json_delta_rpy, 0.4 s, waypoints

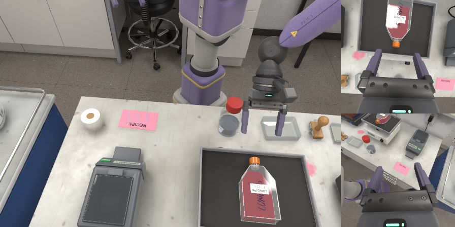R 289 -52 343, 28 85 -45, 96 -21 20, 68. L 254 420 221, 45 45 -77, 71 -70 1, 68. Camera 640 556 733, -39 -47 -79, -77 64 0

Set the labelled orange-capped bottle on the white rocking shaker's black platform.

{"right": {"position": {"x": 0.2, "y": -0.1, "z": 0.0}}, "left": {"position": {"x": -12.0, "y": -13.9, "z": 17.2}, "rotation": {"roll": 0.0, "pitch": 0.1, "yaw": 0.0}}}
